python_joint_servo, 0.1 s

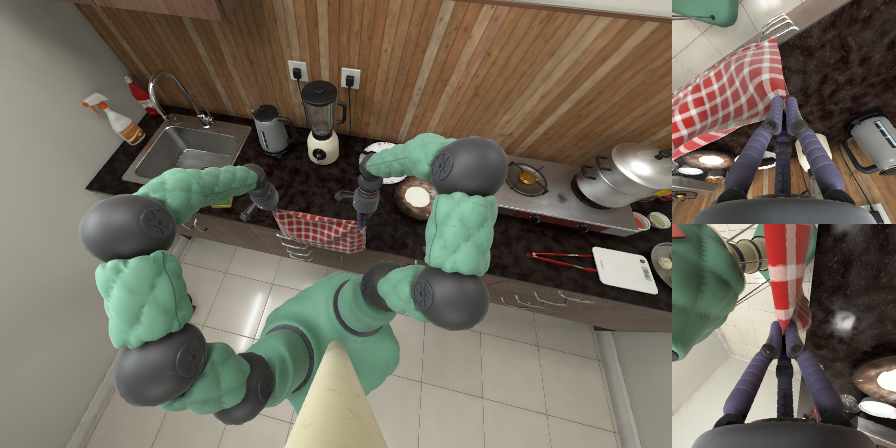R joints 29 -23 63 97 -14 55 88, 267 -296 215, -26 26 -93, 92 -22 -32, 5. L joints -26 31 30 88 -31 36 5, 502 -54 214, 12 -6 -99, 70 71 4, 5. Torso joints 388. Camera 26 -35 976, 35 -22 -91, -54 -84 0
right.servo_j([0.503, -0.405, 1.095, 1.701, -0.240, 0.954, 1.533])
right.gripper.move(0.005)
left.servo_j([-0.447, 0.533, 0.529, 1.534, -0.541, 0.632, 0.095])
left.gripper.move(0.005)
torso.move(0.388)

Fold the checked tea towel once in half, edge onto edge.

right.servo_j([0.503, -0.439, 1.135, 1.682, -0.369, 0.790, 1.614])
right.gripper.move(0.004)
left.servo_j([-0.468, 0.645, 0.510, 1.412, -0.557, 0.617, 0.118])
left.gripper.move(0.000)
